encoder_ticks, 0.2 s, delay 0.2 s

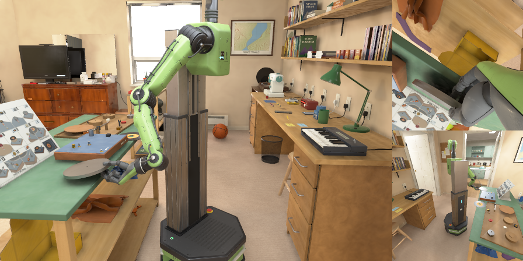R joints -26 40 66 -100 -37, -30 -589 43, -79 -54 30, -25 -17 -95, 10, tips 16 35 124, 25 59 125, 5 61 125, -10 43 55. Torso joints 795. Base. Camera 877 -1139 475, -61 75 -27, 78 63 0
1755,2501,2798,912,1622,10,16,35,124,25,59,125,5,61,125,-10,43,55,795,0,0,2048

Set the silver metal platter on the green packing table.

1824,2489,2689,928,1608,0,16,57,115,22,47,121,6,48,120,-10,43,55,795,0,0,2048
